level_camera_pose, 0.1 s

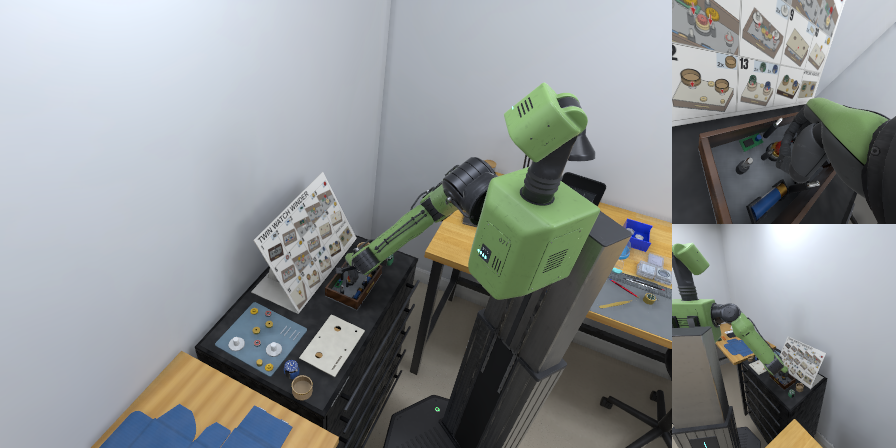R 74 1235 1140, -1 100 3, -15 -3 99, 0, tips 17 40 105, 20 51 107, 7 44 70, -10 41 62. Base. Camera 2147, 1 66 76, 100 -2 0
R519809535499600503485497599000t500500500i500500500m500500500r500500500 B500500500

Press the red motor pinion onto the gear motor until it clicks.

R519811535499600502484498599000t503515491i503487491m500500498r500501497
